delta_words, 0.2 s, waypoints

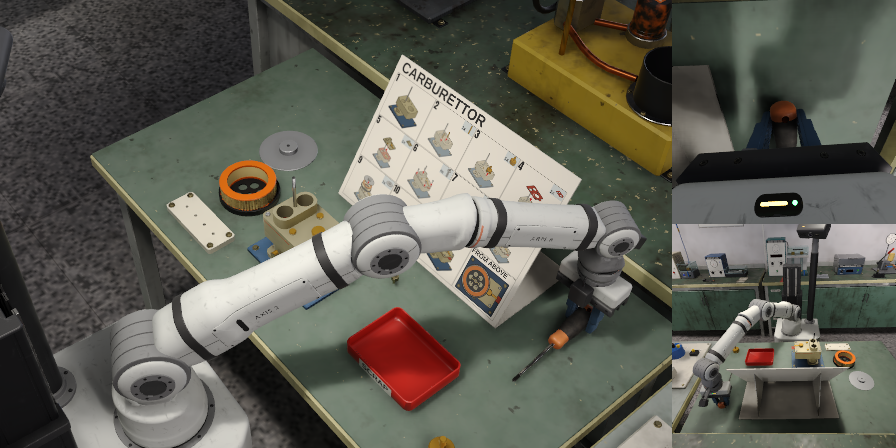R 417 1276 966, -1 100 0, 67 1 -74, 32. Base. Camera 1292, 0 73 68, 100 0 0

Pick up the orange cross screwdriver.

R up 60 tipaway 0 close 32 B500500500
